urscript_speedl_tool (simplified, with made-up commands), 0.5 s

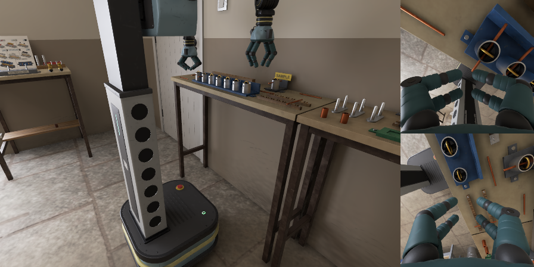R 239 102 877, -1 100 0, 96 1 27, 32, tips 19 -24 131, 19 24 131, -19 24 131, -19 -24 131. L -61 181 1214, 0 100 0, 92 0 -39, 13, tips 19 15 109, 19 -15 109, -19 -15 109, -19 15 109. Base. Camera 1063, -1 43 90, 100 1 0

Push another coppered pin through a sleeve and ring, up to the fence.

right: speedl(in_tool([0.001, 0.000, 0.000, 0.00, 0.00, 0.00]), a=5)
right: rq_move(182)
right: set_thumb([0.000, 0.000, 0.000])
right: set_index([0.000, 0.000, 0.000])
right: set_middle([0.000, 0.000, 0.000])
right: set_ring([0.000, 0.000, 0.000])
left: speedl(in_tool([0.123, -0.076, 0.017, 0.01, 0.00, -1.38]), a=5)
left: rq_move(224)
left: set_thumb([0.000, 0.000, 0.000])
left: set_index([0.000, 0.000, 0.000])
left: set_middle([0.000, 0.000, 0.000])
left: set_ring([0.000, 0.000, 0.000])
set_base([0.000, 0.000, 0.000])
